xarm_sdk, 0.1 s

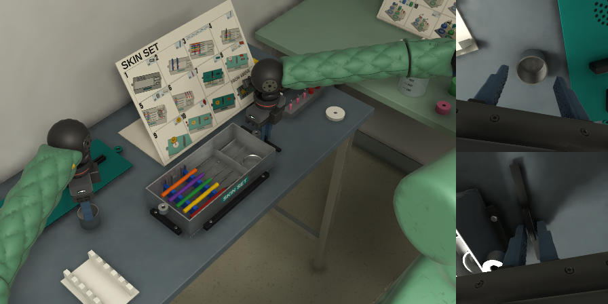R 768 -250 21, 0 0 -100, 18 -98 0, 16. L 800 267 71, 0 0 -100, 95 -32 0, 66. Camera -65 519 1099, 56 -43 -71, -60 -80 1
right.set_servo_cartesian([768.1, -250.4, 21.4, -179.9, 0.1, 10.3])
right.set_gripper_position(126)
left.set_servo_cartesian([799.9, 267.4, 71.4, -180.0, -0.1, 71.2])
left.set_gripper_position(509)

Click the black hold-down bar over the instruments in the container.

right.set_servo_cartesian([767.7, -250.6, 21.7, -180.3, -0.2, 10.3])
right.set_gripper_position(3)
